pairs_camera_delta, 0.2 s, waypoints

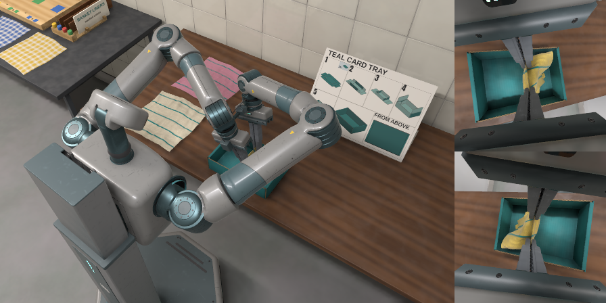R 111 -15 1534, 13 84 53, -77 -25 58, 3. L 65 36 1493, 35 59 73, 78 25 -58, 3. Base. Camera 1257, -4 -64 -77

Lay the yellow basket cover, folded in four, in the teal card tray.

R: position x=-26 y=+4 z=+36 rotation rx=-6.0 ry=+6.6 rz=-5.1 grip=-3 | L: position x=-26 y=+5 z=+36 rotation rx=-3.8 ry=+4.1 rz=-2.9 grip=-2 | base forward=+0 left=-1 turn_left=+0.0
